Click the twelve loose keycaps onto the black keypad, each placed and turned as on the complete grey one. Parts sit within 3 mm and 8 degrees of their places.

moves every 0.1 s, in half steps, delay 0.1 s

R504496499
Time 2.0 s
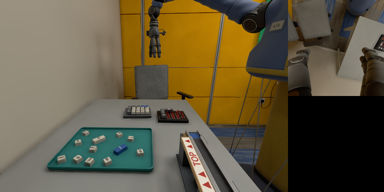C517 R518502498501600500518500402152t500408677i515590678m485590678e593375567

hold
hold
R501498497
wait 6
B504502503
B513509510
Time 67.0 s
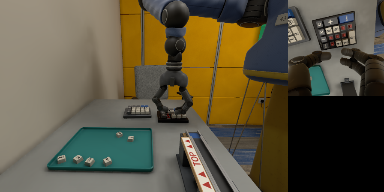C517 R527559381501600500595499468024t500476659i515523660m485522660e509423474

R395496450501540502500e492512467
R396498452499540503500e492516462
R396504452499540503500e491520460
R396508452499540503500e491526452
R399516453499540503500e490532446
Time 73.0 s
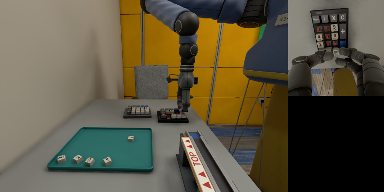C517 R547563398501600500516500599007t500483659i515516661m485509659e511424485

R504500499t500493500i500507500m500511501
Rt500495500m500511501
Rt500497500i500504499
Ri500501499
hold
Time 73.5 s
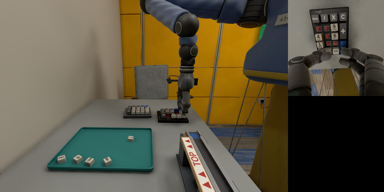C517 R548564398501600500516500599023t500476659i515523661m485521660e511425484

hold
R501490497
R499484496
R491478488500498500500
R479476474500492500500
R453480449500486500500e496482472
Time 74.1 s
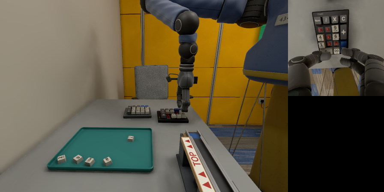C517 R546562397501600500516500599024t500476659i515523660m485522660e511423484

R429488426500480500500e491484452
R418492413499476503500e489492442
R417496411499474503500e488500440
R417496411498474501500e490498440
R415496410498476501500
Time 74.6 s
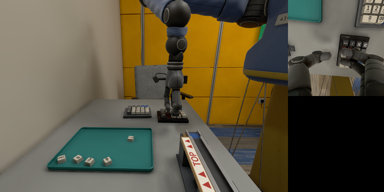C517 R528559379501600500497500600024t500476659i515523660m485522660e509419471

R415496410496476501500
R417498411496474501500
R416498412499474503500e496502420
R415498410499476503500e498502415
R417502410497476503500e500510415
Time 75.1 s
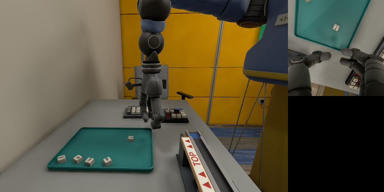C517 R505559355502600499474502596024t500476659i515523660m485522660e507419450

R417508411496476501500e501518412
R418516413498476501500
R423522420499476503500
R443528440499482503500
R467524463497490503500
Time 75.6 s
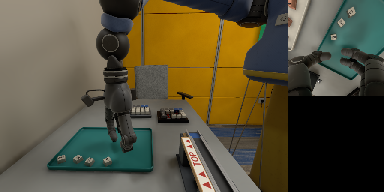C517 R483563332503600498453503588024t500476659i515523660m485522660e508423426

R485514484
hold
R503500501501500502500
hold
Rt500502500
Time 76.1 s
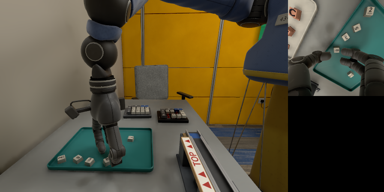C517 R478567327502600497449503586024t500476659i515523660m485522660e509426420

R502508499t500504499i500498500m500499500
R502516499t500502500m500498500
R502516499t500502499m500499500
R502510499t500502500i500497500m500497500
Rt500504500i500495500m500496500
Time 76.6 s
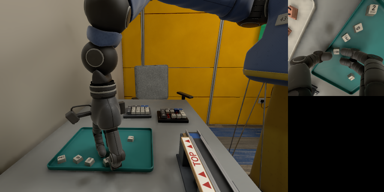C517 R478570327502600498449503586020t500478658i515521660m485521660e509429419

Ri500495500
Rt500503500i500495500m500496500
Rt500503500i500495500m500496500
Rt500500501i500499500m500496500
Rt500500499i500499499m500501500
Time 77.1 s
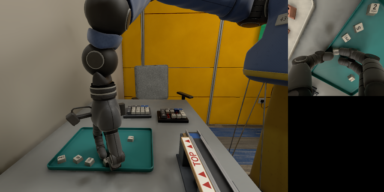C517 R478570327502600498449503586011t500482659i515516660m485516660e509429419

Rt500502498i500498498m500500499
Rt500504497i500496498m500499499
hold
Rt500504498i500495498m500497499
hold
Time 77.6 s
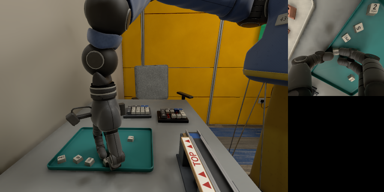C517 R478570327502600498449503586010t500482658i515516660m485514659e509429419

Rt500504498i500494498
hold
hold
R504490499
R504478500
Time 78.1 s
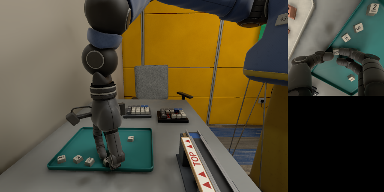C517 R478570327502600498449503586009t500483658i515516661m485512658e509429419

R513458512500496500500
R525446527500490500500
R545452556500480500500
R562468579502470499500
R572480595503466501500
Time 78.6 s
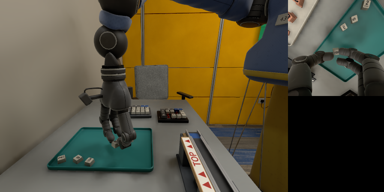C517 R485560336502600498440503580009t500483658i515516661m485512658e509420428

R575482596502464499500e504460578
R575488598502464499500
R575494598502464499500
R578500599502464499500t500505498i500493496m500499500e502504591
R576498600504464499500e502516596
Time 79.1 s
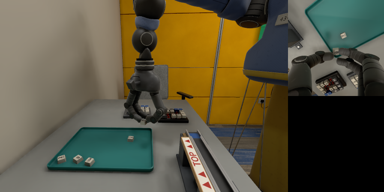C517 R504557362501600498417501556009t500483658i515516661m485512658e510409450

R576502600504464499500
R575502596502464499500
R576506593502464499500e510518590
R572510588502466499500e510536595
R553514566502476499500e507536570
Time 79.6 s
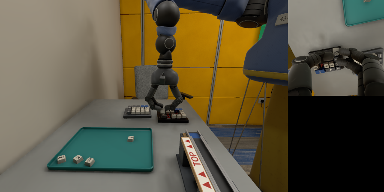C517 R523558388500600499403501526008t500483659i515516661m485511658e512411475

R533516541502486499500
R515508516502494499500
R505502502502498499500
hold
hold
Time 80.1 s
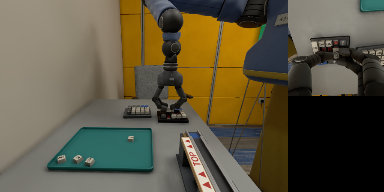C517 R529561396501600500401501516008t500483659i515516661m485511658e513416485

hold
hold
R502502499
R502508499t500503499i500494497
R504512499t500501500i500498499e497522508
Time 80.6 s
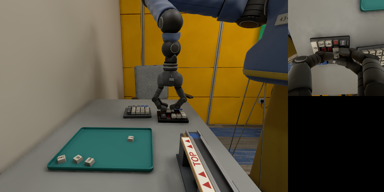C517 R529562396501600500401501516008t500483659i515516661m485511658e513417485

R504512499t500499500i500501500m500501500e497532508
R502508499t500498500i500503500m500502500e497534516
R502502499t500496500i500504500m500504500e499530515
Rt500494500i500507500m500509501e500518511
Rm500509501
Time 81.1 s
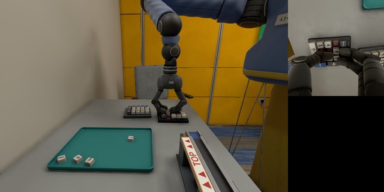C517 R529564396501600500401501516014t500480659i515519661m485514658e512423486

Ri500503499m500507501
Rm500504501
R502498499
hold
R502496499
R502490499
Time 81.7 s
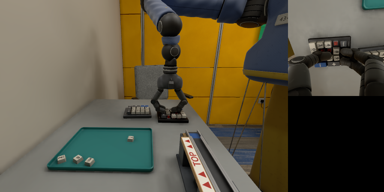C517 R529564396501600500401501516024t500476659i515522660m485522660e512423487

R500484496
R491478486501508502500
R476476475501518502500
R447480451500536500500
R424486430500554500500
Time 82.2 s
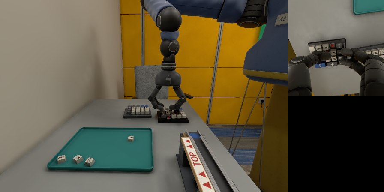C517 R525560392500600500403500525024t500476659i515522660m485522660e512421485

R412492420500562500500e484510440
R409494417501564502500e483510434
R409496417499564503500e485518431
R409498417499566503500
R409498417499566503500
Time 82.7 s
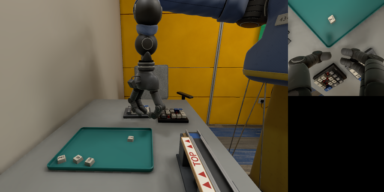C517 R501559371501600501433500574024t500476659i515522660m485522660e508423468

R409496417499564503500
R406496416499564503500
R408498415499566503500
R409504417501566504500e497536403
R409510417501564504500e502538392
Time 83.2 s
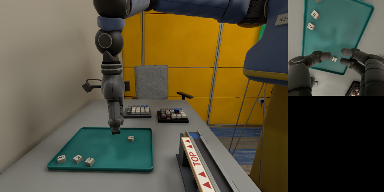C517 R476559348502600500488500599024t500476659i515522660m485522660e505431447

R409516419500562504500
R416522425500558504500
R438526444500544504500
R463524465500528504500
R484514485
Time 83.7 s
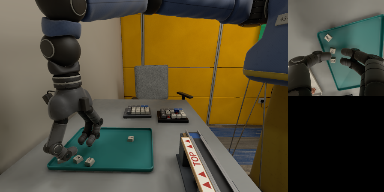C517 R455565330501600501536499593024t500476659i515522660m485522660e508442419

R497504497499504503500
hold
hold
R501506497501498502500t500501500
R499514498t500503499i500498500m500499500
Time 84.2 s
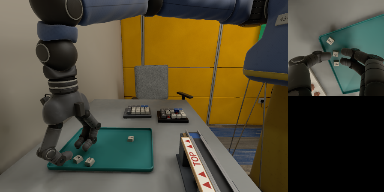C517 R454567329500600500540500592024t500476659i515522660m485522660e508445417

R500516500t500502500m500498500
R502510499t500502499m500499500
R504504499t500502500i500497500m500497500
Rt500504500i500495500m500496500
R503498501i500495500m500496500
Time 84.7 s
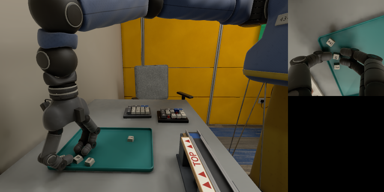C517 R453570329500600501539500592018t500479658i515520660m485520660e508447415

Rt500503500i500495500m500496500
Rt500503500i500496500m500496500
Rt500503500i500497500m500496500
Rt500501500i500499500m500499500
Rt500500499i500499499
Rt500502498i500498499m500497499
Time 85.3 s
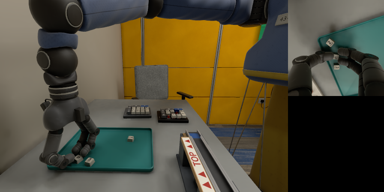C517 R453570329500600500539500592009t500483659i515513660m485516660e508447416

Rt500503497i500497498m500496498
Ri500498499
Rt500505498i500497499m500495498
Ri500498500
hold
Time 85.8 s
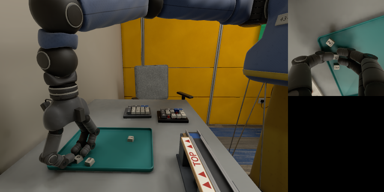C517 R453570329500600501539500592008t500483658i515511658m485516660e508447416

R504496499m500494497
R504490499
R506478500500502500500
R517458511500512500500
R532444522500526500500
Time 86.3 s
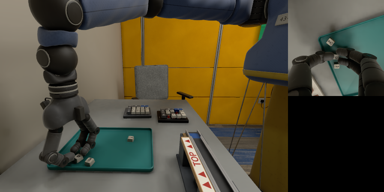C517 R454568329500600500540500591007t500484658i515509658m485516660e508445418

R556452541500548500500
R577472556500566500500e484516598
R587484566499576498500
R587484567499580498500
R589488567501580497500
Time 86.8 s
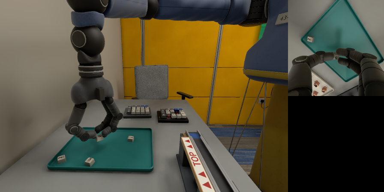C517 R468559341499600500577501564007t500484658i515509658m485516660e505444439

R590492564501580497500
R590496564501580497500
R586498564499578498500e504510573
R583500563499576496500
R583498561500574496500e507474559
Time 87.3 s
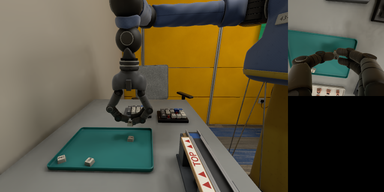C517 R491557358499600500600501497007t500484658i515509658m485516660e505449462

R585502562501574497500e508464555
R585498562501576497500e510462556
R586500564501576497500e511484562
R584500564501576497500e512490560
R587502566499578498500e515482552
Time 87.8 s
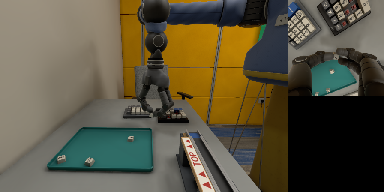C517 R515557377499600500570501428007t500484658i515509658m485516660e508442481

R591510566499580498500e516494554
R586510564501576497500i500499500m500493497e514504555
R565512548500558496500e512496536
R541516529501536497500e506482515
R519510512501516497500
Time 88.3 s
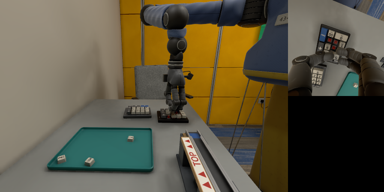C517 R534560392499600500518500402006t500484658i515509658m485516661e511440490

hold
hold
R502496499500500500500
hold
R502498499
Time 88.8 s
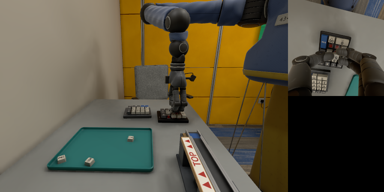C517 R536561394500600500510500401006t500484658i515508658m485516661e511438491

R504502499500502500500
R504506500500504500500t500503499m500494497
R503510501t500501500m500498499
R502510499t500499500i500501500m500501500
R501508497t500498500i500503500m500503500
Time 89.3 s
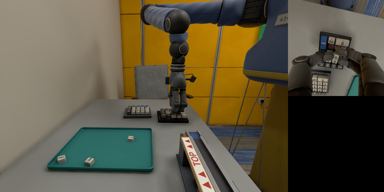C517 R536563394501600500508500400006t500483659i515508658m485516661e511439491

Rt500496499i500504500m500504500
Rt500493500i500512501m500507500
R504498499i500511501m500504500
Ri500509501
hold
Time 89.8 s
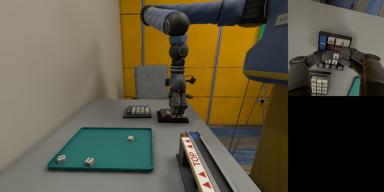C517 R536564394501600500509500400020t500477659i515518659m485522661e511440491

Ri500502501
hold
R502496499
R502490499m500500499
R500482496
R491478486500494500500e500480489
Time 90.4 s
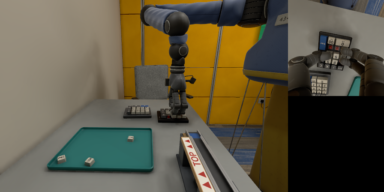C517 R536563394501600500509500400024t500476659i515522660m485522660e511439491

R475476473502486499500e495454470
R449480449500472500500e492448450
R426486429501460502500e487466438
R416494420501456502500e486486435
R414496419500454500500e487492432
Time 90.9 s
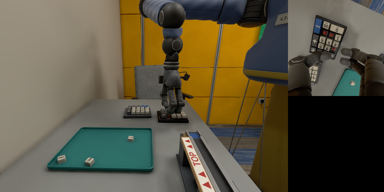C517 R526559384500600500528500404024t500476659i515522660m485522660e509430480

R411496418500452500500e488494428
R413496417499452503500e490492423
R415498417499454503500
R413498417499454503500
R411498418499454503500e497498412
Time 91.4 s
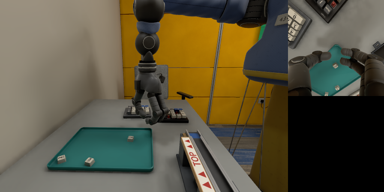C517 R500559360501600501569500427024t500476659i515522660m485522660e506427455

R413498417499452503500e497510413
R413502417499452503500
R414512419499454503500
R414518419499454503500
R422522425500458504500
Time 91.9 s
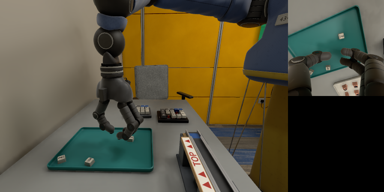C517 R478561340501600501591499459024t500476659i515522660m485522660e506429434

R445524444500470504500
R468524467500482504500
R487514488499492503500
hold
hold
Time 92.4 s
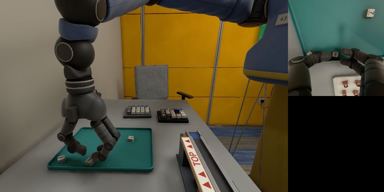C517 R465567327501600501598499483024t500476659i515522660m485522660e509434417

hold
hold
hold
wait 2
R504506500t500501500i500499500
R504514499t500503499i500498499m500498500e502510489
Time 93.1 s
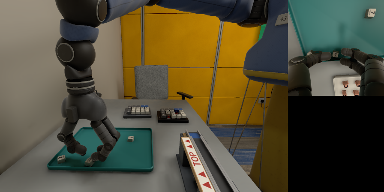C517 R465567327500600500598500482024t500476659i515522660m485522660e509434417

R502516499t500502500i500499500e503512484
R501510497t500502499i500499499e501514491
Rt500502500i500497500m500497500
Rt500504500i500495500m500495500
hold
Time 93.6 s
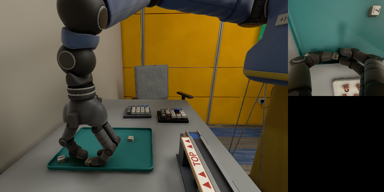C517 R465570327500600500598500482019t500478658i515520660m485520660e509436416

Rt500504500i500496500m500495500
Rt500503500i500495500m500496500
Rt500503500
Rt500500499i500501500m500499499
Rt500501498i500500499m500498498
